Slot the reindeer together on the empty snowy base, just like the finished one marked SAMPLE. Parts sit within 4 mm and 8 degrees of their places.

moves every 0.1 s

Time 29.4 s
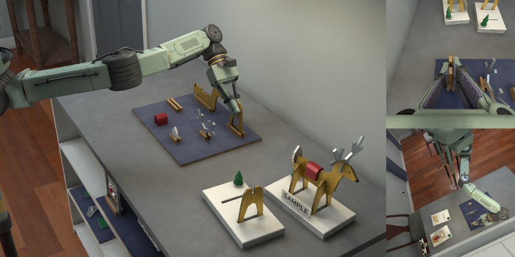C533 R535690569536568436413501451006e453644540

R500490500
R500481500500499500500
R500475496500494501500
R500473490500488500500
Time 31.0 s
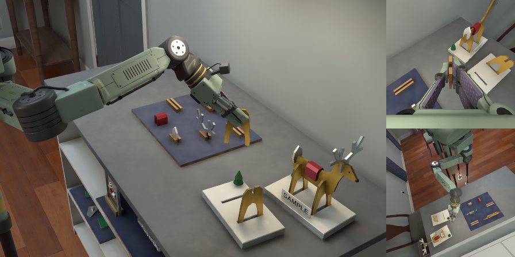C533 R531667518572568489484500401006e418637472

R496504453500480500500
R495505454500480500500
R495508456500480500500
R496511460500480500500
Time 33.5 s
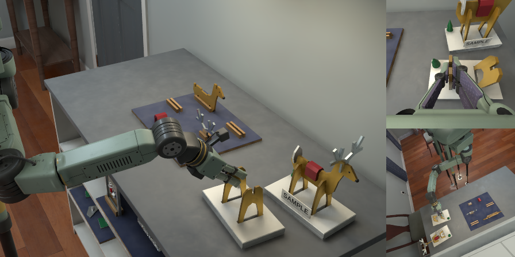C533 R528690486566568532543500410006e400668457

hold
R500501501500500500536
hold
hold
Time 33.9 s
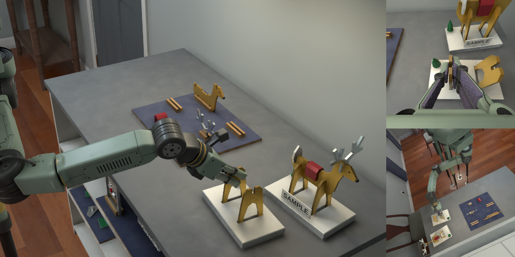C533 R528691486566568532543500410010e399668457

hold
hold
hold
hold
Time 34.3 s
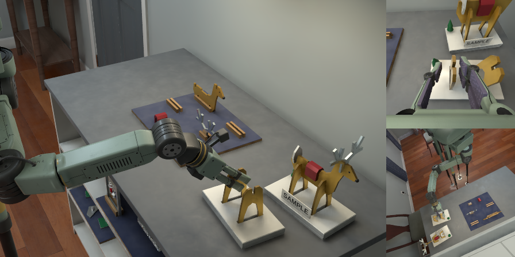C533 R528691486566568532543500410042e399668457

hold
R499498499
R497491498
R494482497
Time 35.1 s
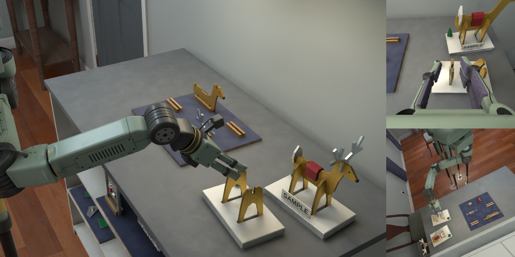C533 R524679484566568531543500410042e397662456

R493476509500508500500
R493477519501514499500
R493479535501518498500e506507501
R500500500500500500500
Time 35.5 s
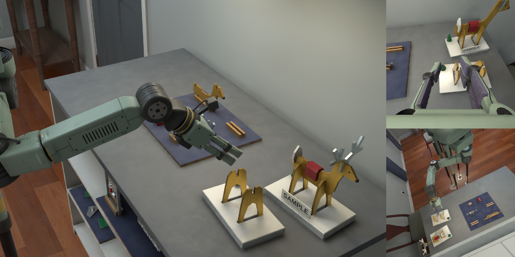C533 R522671488569568524534500406042e395656455

hold
hold
hold
hold
R501500500
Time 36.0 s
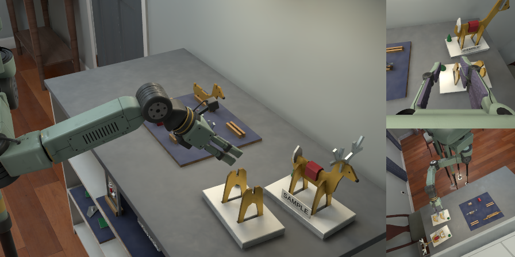C533 R522671489569568525533500406042e395656455

R507497508500503500500
R514495518500506499500
R519492533500509499500
R519491543500512499500
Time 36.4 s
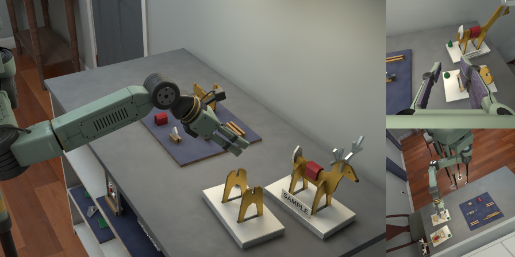C533 R528669498572567518524500403042e400652457

R515490551500514499500
R510491554500515498500
R506492557500516498500
R502494557500516498500
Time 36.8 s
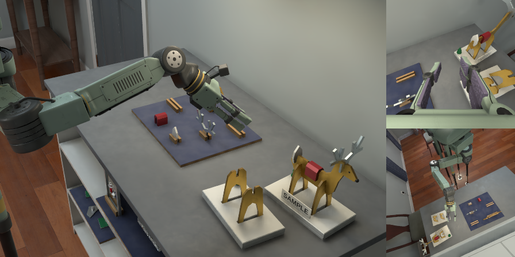C533 R531665521576565502503500400042e411640466

R499495555500516498500
R496496557500516498500
R493497557500516499500
R492499555500516499500
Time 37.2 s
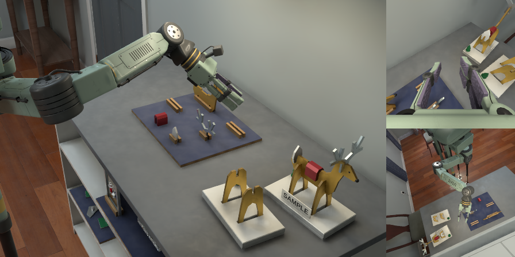C533 R529664544575564484480500402042e425632480

R491499555500515499500e540501548
R489501556500515499500e539505552
R488503555500516499500e535502557
R487503555499516498500
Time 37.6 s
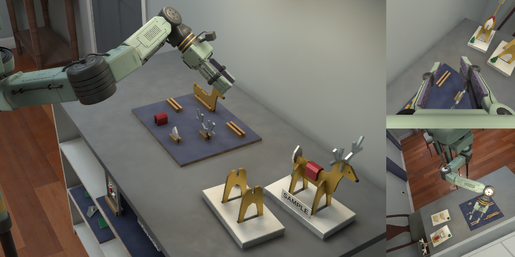C533 R524664567571562468458500409042e441631502

R486505554499516498500
R485507554499516499500e518495569
R484509553499516499500
R483510553499516499500
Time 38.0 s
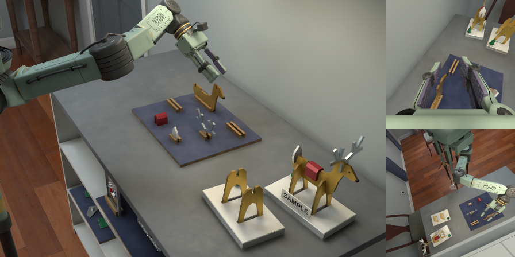C533 R518667589563560451438500421042e449630530

R482516553499517499500e504509574
R483520550499517499500e495503575
R483525546499517499500e488502574
R485529539499516499500e486510568
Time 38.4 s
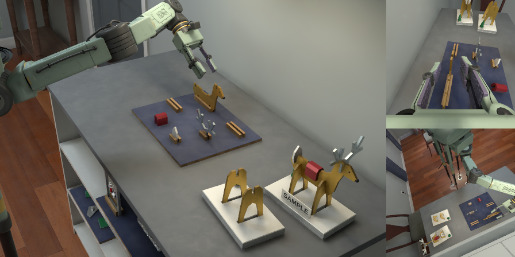C533 R511677609549559435421500439042e447633562

R490532528499514499500e487517554
R495529516499510499500e489515535
R498521506500505499500
R499513502500503500500
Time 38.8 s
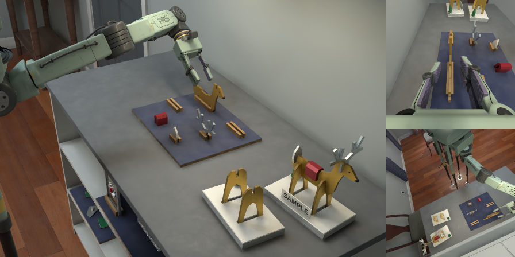C533 R508687615541557429413500450042e443639579

R500508499
R500505500
R500502500
hold
hold
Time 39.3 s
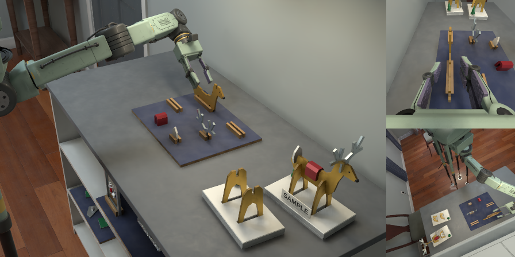C533 R508689615540557428413499451042e443641580

R502507497500500500482
R504514494
R505520492
R505521492501500499500
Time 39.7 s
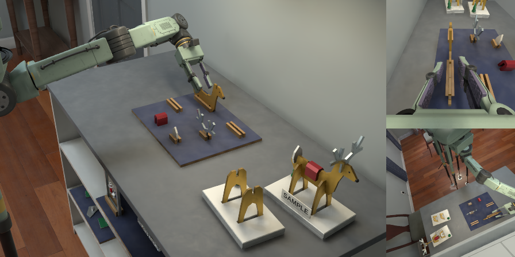C533 R510694613540557428413499451029e444643578

R504518494
R502513495
R501507498
R501504499
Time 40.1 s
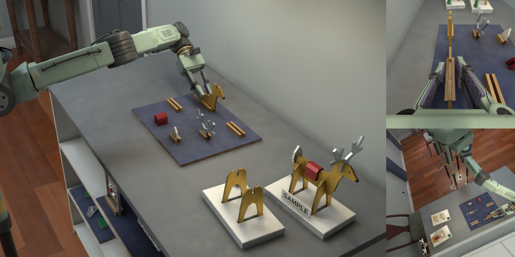C533 R511699611540557429413501451024e445645576

hold
hold
hold
R500500500500500500476
hold
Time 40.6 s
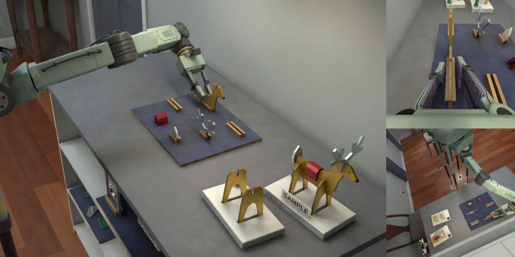C533 R511700611540557429413501451023e445645577

hold
hold
hold
hold
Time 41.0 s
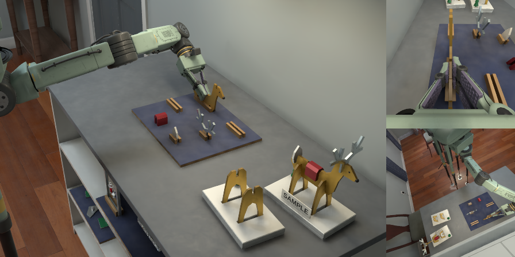C533 R511700611540557429413501451006e445645577

hold
hold
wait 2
R500495500
R500486500
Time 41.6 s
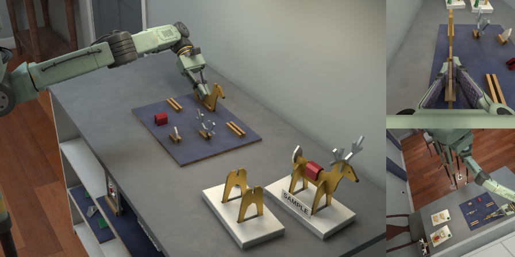C533 R511699611540557429413500451006e445645577

R500475495
R501467488
R504467476500501500500
R506468463
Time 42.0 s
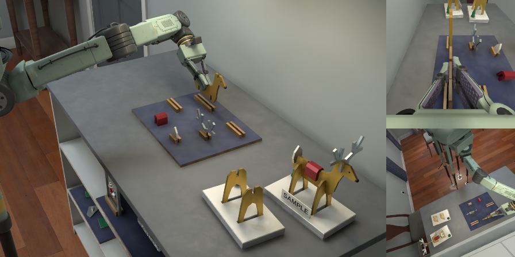C533 R512686604540557429413501451006e446637571

R507472453
R507477450499501501500
R508480449499502501500
R508482447
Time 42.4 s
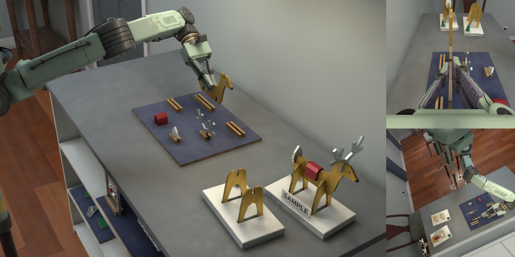C533 R515677584539557428412500452006e447627553

R508484447
R508486446500501500500
R508487446
R508488447
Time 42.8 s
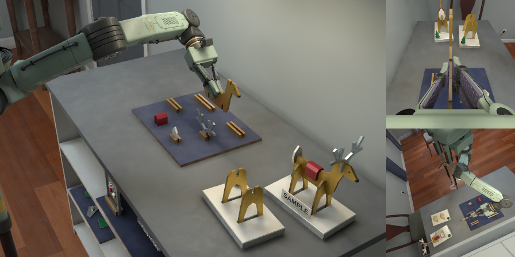C533 R519671561539558428412500453006e444619535

R508489446500501500500e490492460
R508490446e491499459
R508491445e492505458
R508491444499501500500e491506459
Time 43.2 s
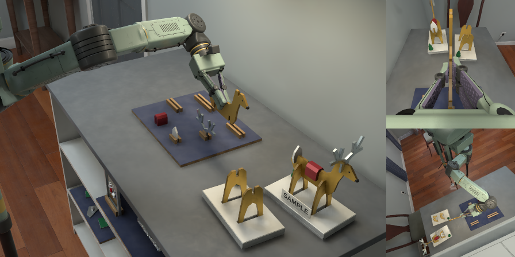C533 R522667538538558428411500454006e440618518

R508492444e491509461
R508493445e492516460
R508494446500501500500e491519462
R508494446e490517466
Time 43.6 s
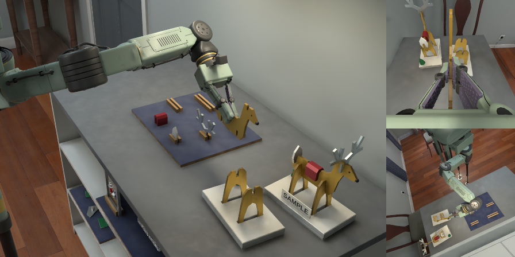C533 R526664516537558427411500455006e437624501

R508495446e488514470
R508496444e486509473
R508497446499501500500
R508498447
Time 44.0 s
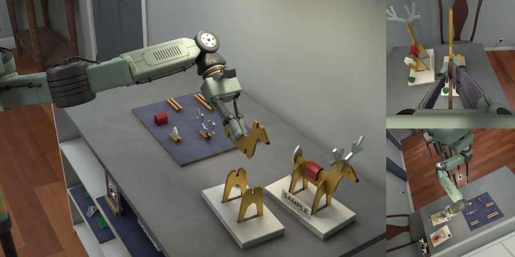C533 R529662493536558427410499456006e432628490

R507501453
R505503462500500499500
R504504475
R502504485
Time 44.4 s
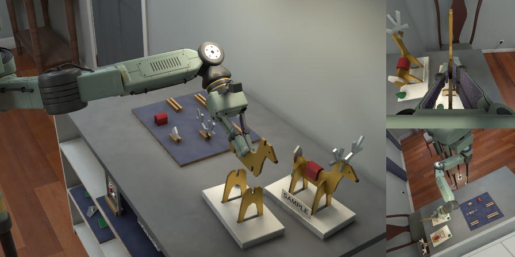C533 R532664479536557427410500456006e428629485

R501504492
R501503496500501500500
hold
R500501500
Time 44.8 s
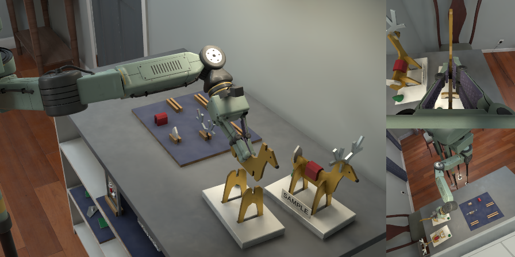C533 R532665477535558426410500457006e428630484

hold
hold
hold
R500504500498499499500
R500508500496499499500
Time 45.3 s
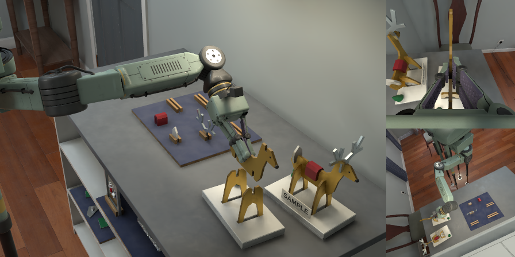C533 R532665477536557426410500456006e428630484

R500512500495500498500
R501513501495500498500
R500515501496500498500
R500515502497500498500
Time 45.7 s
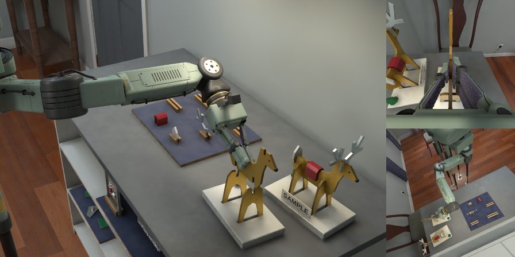C533 R532671477538551422410499456006e429633484

R499514501498500499500
R499512501498500500500
R500510500
R500509500
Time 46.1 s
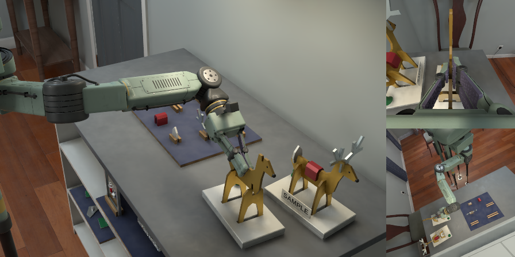C533 R532676477538548421410499456006e430635483

R499506501
R499503502501500500500
R500504501504500501500
R501507498507500503500
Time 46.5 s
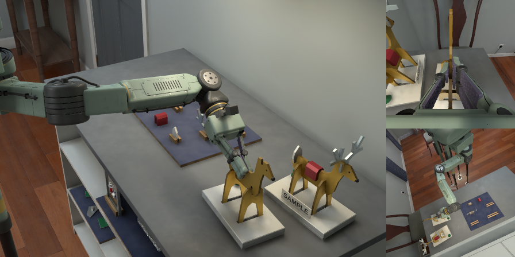C533 R531678478538550422410500456006e430636483

R501509497506500503500
R500509498505500502500
R500507499
R500505499
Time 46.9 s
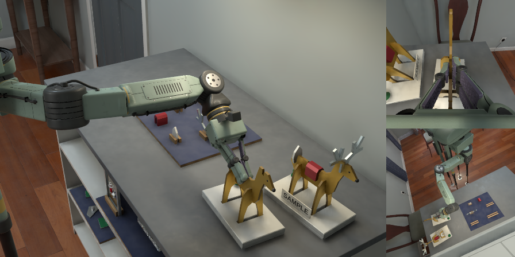C533 R532682477536557426410500456006e429638482

R500503500
hold
hold
hold
R500501500500500501540
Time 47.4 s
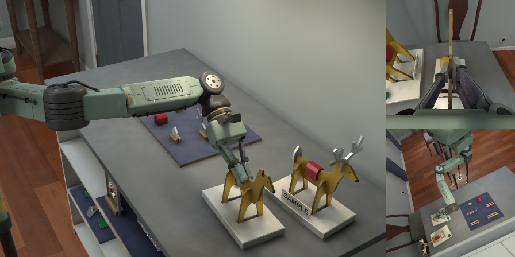C533 R532682477536557426410500456006e430638482

R500501500500500501540
R500500500500500500540
R500499500500500499540
R500499500500500500537
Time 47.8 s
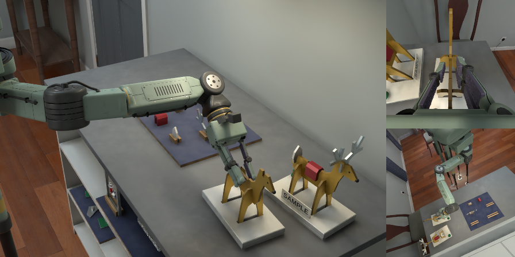C533 R532682477536557426410500456028e430638482

hold
hold
hold
hold
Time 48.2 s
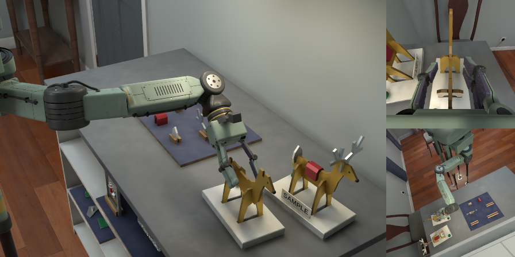C533 R532682477535557426410499456056e430638482

hold
R499496502
R498487505
R496479507
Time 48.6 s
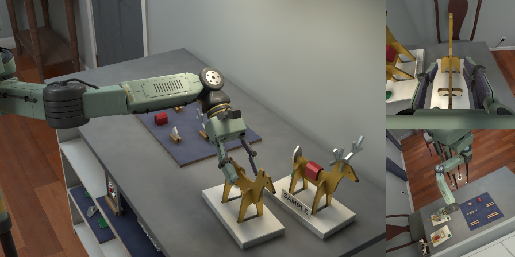C533 R531679478535557426410499456057e429637482

R496476508
R496478509500498500500
R495482511500494500500
R492488514501489500500
